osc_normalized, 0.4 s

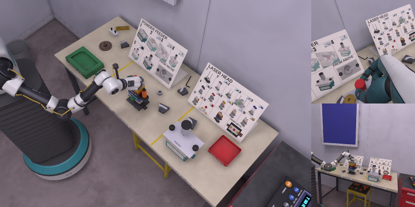R 645 -372 256, 37 65 -67, 87 -49 0, 9, tips 15 31 124, 15 64 125, 7 45 63, -10 43 55, -22 42 50. Base. Camera 271 -1307 1503, 26 48 -84, 88 -48 0

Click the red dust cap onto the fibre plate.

[-0.004, 0.001, -0.049, 0.000, 0.000, 0.000, 1.00, 0.000, 0.000, 0.000, 0.000, 0.000, 0.000, 0.000, 0.000, 0.000, 0.000, 0.000, 0.000, 0.000, 0.000, 0.000, 0.000, 0.000, 0.000]
